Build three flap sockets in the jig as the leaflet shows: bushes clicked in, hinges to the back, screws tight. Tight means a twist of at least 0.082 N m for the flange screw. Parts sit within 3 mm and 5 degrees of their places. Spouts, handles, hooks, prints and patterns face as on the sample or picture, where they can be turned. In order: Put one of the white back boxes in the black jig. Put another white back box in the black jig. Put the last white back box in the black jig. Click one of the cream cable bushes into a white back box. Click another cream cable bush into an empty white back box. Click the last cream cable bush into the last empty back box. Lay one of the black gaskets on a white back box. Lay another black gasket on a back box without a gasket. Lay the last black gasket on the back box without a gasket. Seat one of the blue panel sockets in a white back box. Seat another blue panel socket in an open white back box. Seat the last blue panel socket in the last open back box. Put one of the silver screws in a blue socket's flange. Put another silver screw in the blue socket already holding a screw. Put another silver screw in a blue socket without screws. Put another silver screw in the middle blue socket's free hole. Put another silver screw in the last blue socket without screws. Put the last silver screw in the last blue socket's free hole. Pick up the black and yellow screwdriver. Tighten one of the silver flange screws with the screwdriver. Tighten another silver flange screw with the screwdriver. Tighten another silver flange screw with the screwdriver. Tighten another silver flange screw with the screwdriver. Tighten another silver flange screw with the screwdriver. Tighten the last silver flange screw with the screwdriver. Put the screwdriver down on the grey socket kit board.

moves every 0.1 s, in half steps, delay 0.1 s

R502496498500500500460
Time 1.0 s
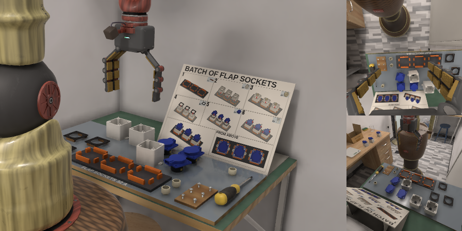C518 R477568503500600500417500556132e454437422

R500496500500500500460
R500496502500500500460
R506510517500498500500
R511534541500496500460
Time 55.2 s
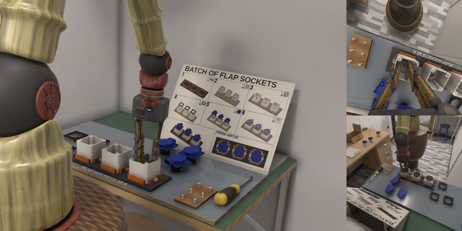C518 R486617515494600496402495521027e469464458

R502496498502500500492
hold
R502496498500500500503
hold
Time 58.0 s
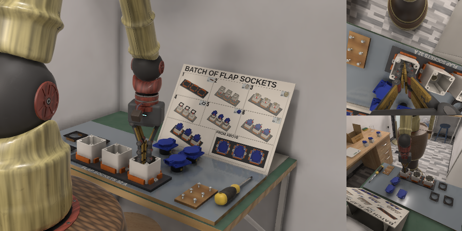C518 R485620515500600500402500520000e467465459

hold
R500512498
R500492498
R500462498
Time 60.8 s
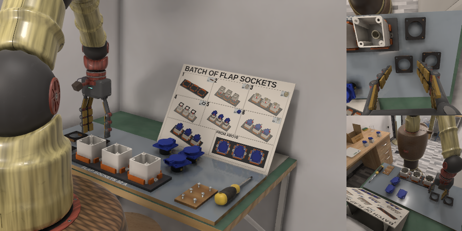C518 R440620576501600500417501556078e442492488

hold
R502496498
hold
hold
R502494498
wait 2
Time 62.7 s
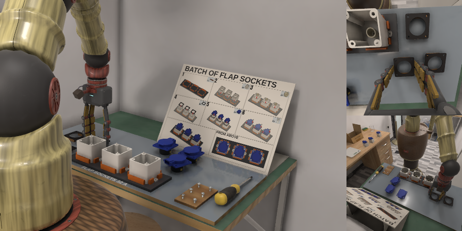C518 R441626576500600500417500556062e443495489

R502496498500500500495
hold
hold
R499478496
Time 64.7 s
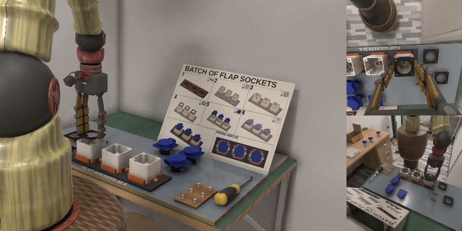C518 R442608545500600500417500556062e443467468

hold
hold
hold
R502506498
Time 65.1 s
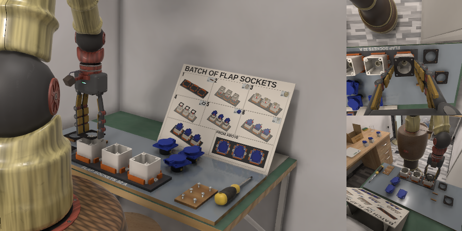C518 R442608544500600500417500556062e443467468

R502514498502500502500
R502518498
R502514498502500502514
hold
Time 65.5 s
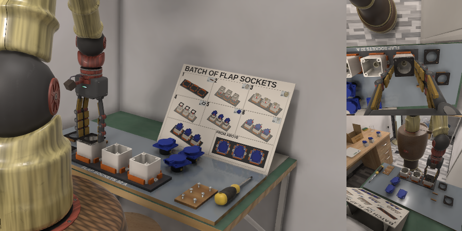C518 R442611545499600500417499556062e444468469

R502502498
R500498498500500500500
hold
hold
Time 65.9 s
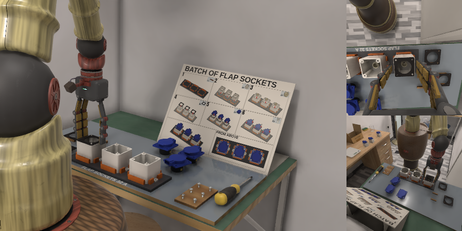C518 R442612544499600500417499556076e444469469

hold
hold
R496486501
R485476505500500500503
R457472519
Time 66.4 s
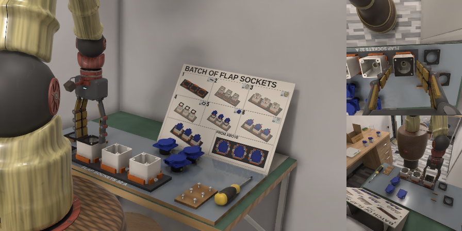C518 R441611545499600500417499556076e444469469

R431478531
R416488538
R420498537500498498500
R435512530
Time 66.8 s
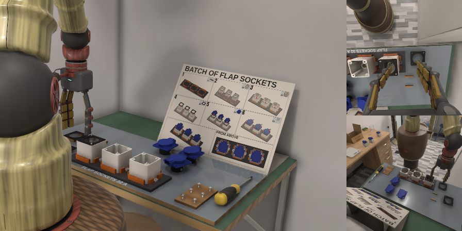C518 R428608552499600500417499556079e437470471

R448522523
R462534514
R473542508
R486542503
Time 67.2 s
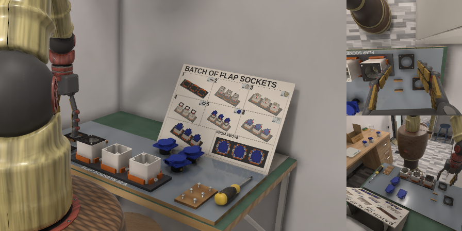C518 R417614557500600500417500555079e431476476

R494532501
R500516500
hold
hold
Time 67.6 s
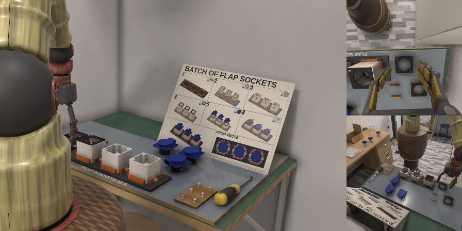C518 R416620557500600500417500555079e430481479

hold
hold
R502508498
R502520498
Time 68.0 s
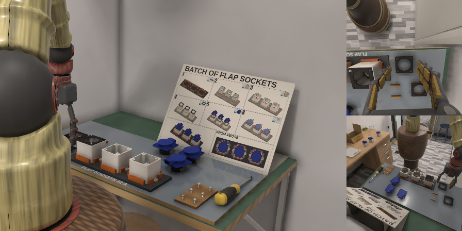C518 R416620557500600500417500555079e430481479

R501524496
R500518498500502500480
R499510496
R501504496
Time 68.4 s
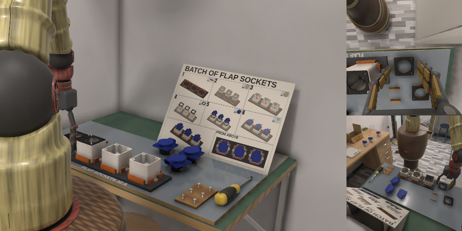C518 R416625557500600500417500556079e429484480

hold
hold
hold
hold
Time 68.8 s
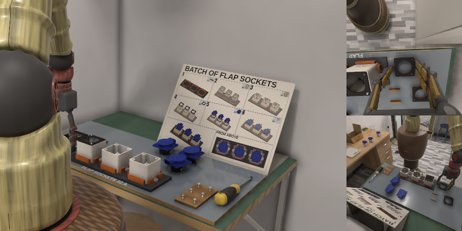C518 R416626557500600500417500556066e429485481

hold
hold
hold
hold
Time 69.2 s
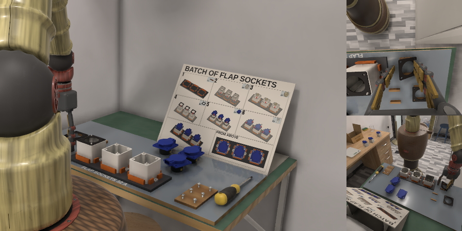C518 R416626557500600500417500556059e429485481

R500494498
R500490498
R500488498500500500520
R498482498
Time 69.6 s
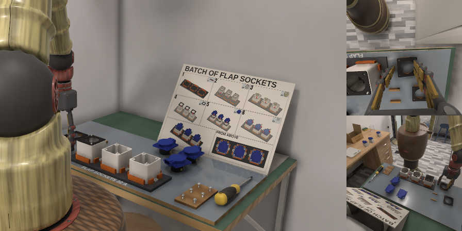C518 R416625557500600500417500556059e429485481

R492478502
R491476504
R491480504
hold
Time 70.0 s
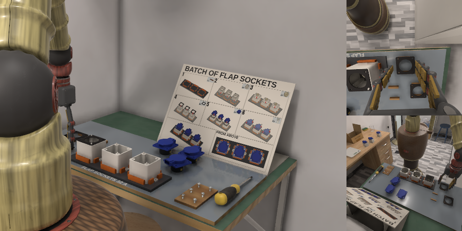C518 R415622558500600500417500556072e429483480

hold
hold
R500496498
hold
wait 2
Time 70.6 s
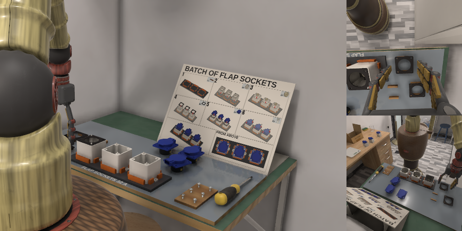C518 R414621559500600500417500556079e429483480

R499496496
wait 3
R501506496502498500500
R501516496
R501522496
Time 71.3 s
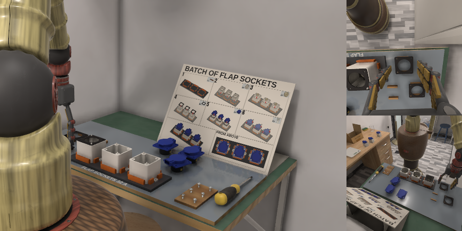C518 R414622558500600500417500555079e428483480

R500516500500500500480
R500508500
R500502498
R501500496
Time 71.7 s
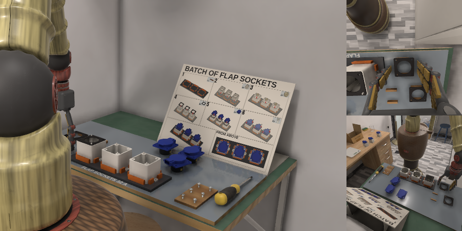C518 R414626559500600500417500555079e428486481

R501498496
hold
hold
R500496498500500500495
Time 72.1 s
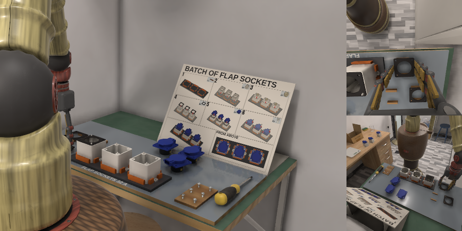C518 R414626559500600500417500555062e428486481

hold
hold
R501496496
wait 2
R502476498
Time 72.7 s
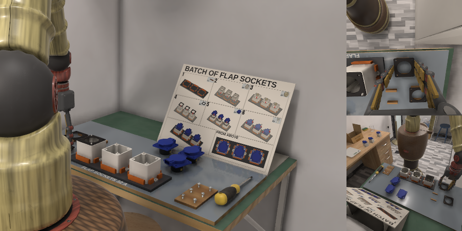C518 R414626559500600500417500555062e428486481

R504456497
R507432494
R514426487
R523430483
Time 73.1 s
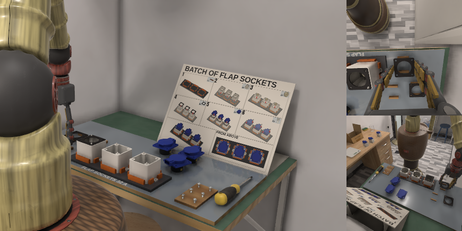C518 R415619558500600500417500555062e429481479

R532442479
R542456475500502500500
R551466469
R561478461
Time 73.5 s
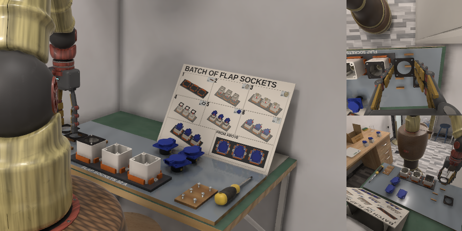C518 R421607555500600501417499556062e433472473

R572486454
R585494447
R594498442
R599500438
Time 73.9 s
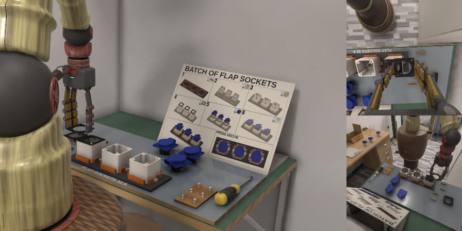C518 R435605546500600501417499556062e440466467

R600500438
R594502442
R582504450
R557510461
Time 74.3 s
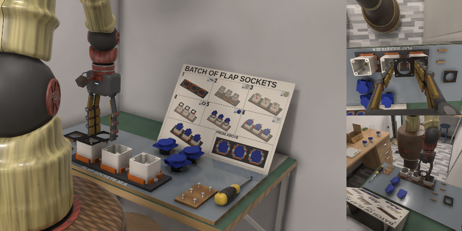C518 R455606535499600501417499556062e450461461

R534510479
R516508488
hold
hold
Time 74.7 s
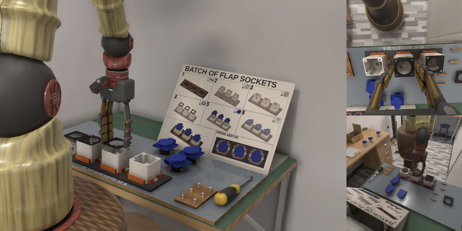C518 R463608529500600500417500556062e454461459

hold
R500504498500502500500
R500512498498502500500
R500516498
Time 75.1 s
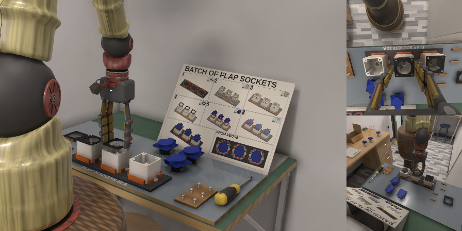C518 R463609529500600500417500556062e454461459

R502512498500500500514
R502506498
hold
R500498498
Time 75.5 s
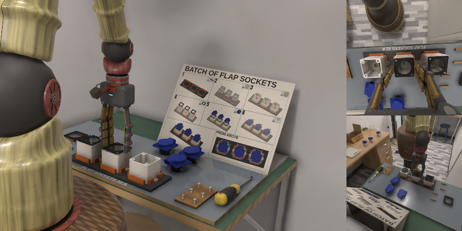C518 R463612530500600499418500557062e454463461

hold
hold
hold
hold
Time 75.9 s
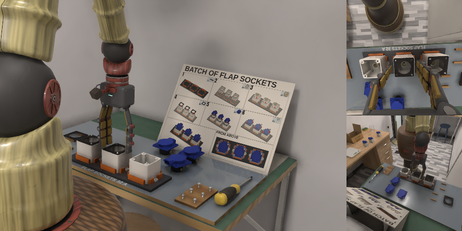C518 R463612530500600499418500557076e454464462

R501496496
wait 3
R496484501
R491470508500500500503
R477466529
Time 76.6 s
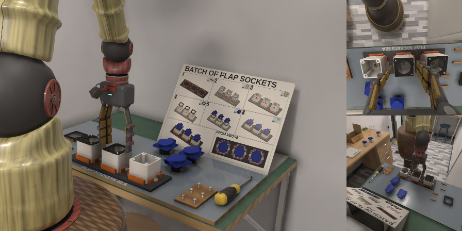C518 R463611530500600500418500557076e454463461

R463474547
R445488571
R434498585
R429504590
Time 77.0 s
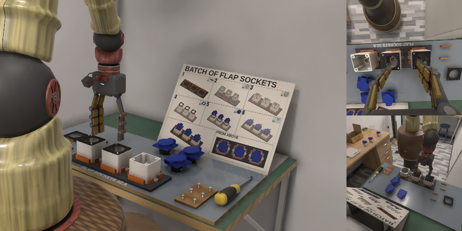C518 R454607541500600499418501557079e450464464

R429504590
R429504588502498502500
R429504588
R431504588
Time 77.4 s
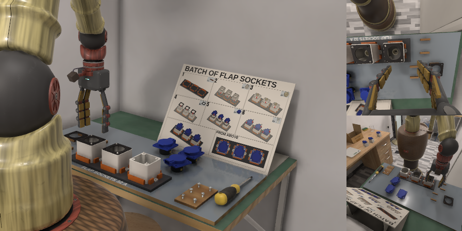C518 R440609560500600499417501556079e443474476

R431506588
R436510583
R442518573
R453528557
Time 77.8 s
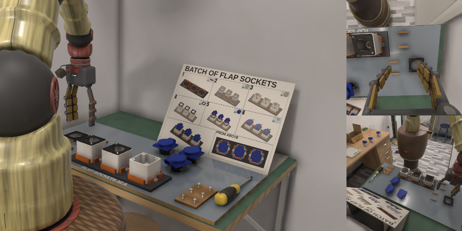C518 R426611578500600499417501556079e436488486

R466536542
R482534522
R492528510
R498514500
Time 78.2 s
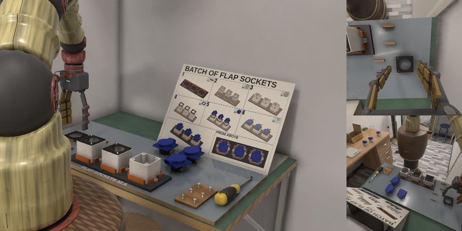C518 R419618587500600499417501556079e432501493

hold
hold
hold
hold
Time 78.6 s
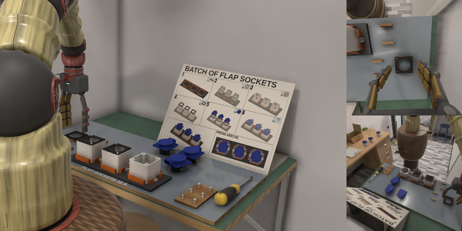C518 R419620587500600500417500556079e431503493

R502510498
R501520496
R501526496
R502518498502500500480
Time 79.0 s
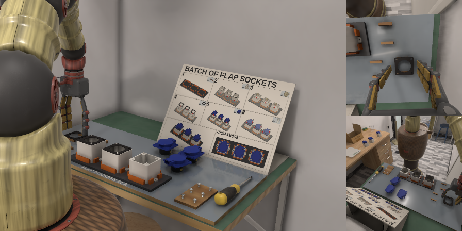C518 R419623587500600499417500556079e431505494

R501510496
R501504496
hold
hold
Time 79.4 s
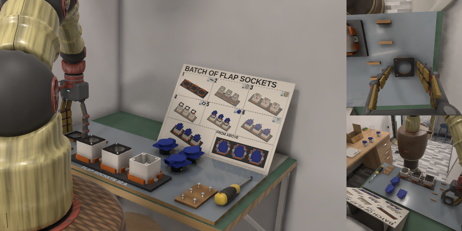C518 R419626587500600500417500556075e431506494

hold
hold
R499496496500500500495
hold
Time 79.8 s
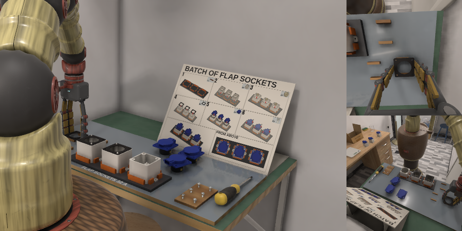C518 R419626587500600500417500556062e431507494

hold
R501478496
R503460495
R508440490
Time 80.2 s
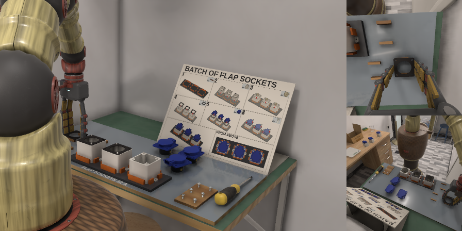C518 R419624587500600500417500556062e431506494

R514436481
R521440473
R528448468
R536462458
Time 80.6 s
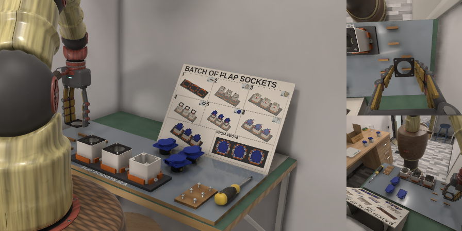C518 R422613583500600501417500556062e433496490

R543470452
R553478440
R561484430
R568486423
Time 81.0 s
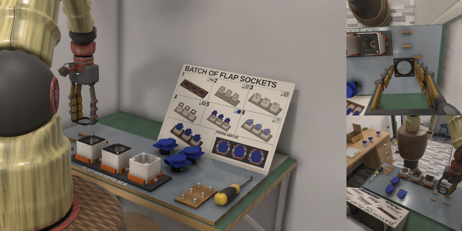C518 R432608573500600501417500556062e437485484

R571488420
R573488417
R575490417
R575490417
